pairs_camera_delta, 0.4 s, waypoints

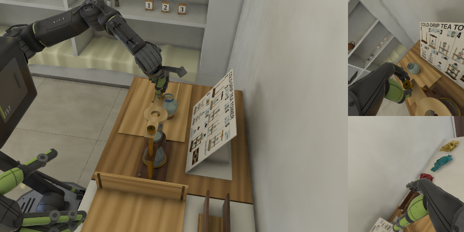R -181 113 440, 71 -18 69, 51 80 -32, 96, tips 15 -12 123, 21 106 124, 4 106 125, -13 107 122, -28 104 102. L -52 -88 991, -12 72 68, -30 63 -72, 20, tips 16 -31 124, 24 -67 125, 6 -66 125, -10 -43 56, -22 -42 51. Base. Camera 1699, 7 -73 -68

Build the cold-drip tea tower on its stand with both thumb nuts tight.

R: position x=+1 y=+0 z=+0 rotation rx=-0.1 ry=+0.0 rz=+0.0 index index_x=+0 index_y=+0 index_z=+0 ring ring_x=+0 ring_y=+0 ring_z=+0 | L: position x=+1 y=+4 z=+2 rotation rx=-0.6 ry=-0.2 rz=+0.2 grip=-15 thumb thumb_x=+1 thumb_y=-16 thumb_z=-5 index index_x=-1 index_y=+8 index_z=-2 middle middle_x=+0 middle_y=+8 middle_z=-3 ring ring_x=+0 ring_y=+1 ring_z=+0 little little_x=+1 little_y=+1 little_z=+0 | base forward=+0 left=+0 turn_left=+0.0
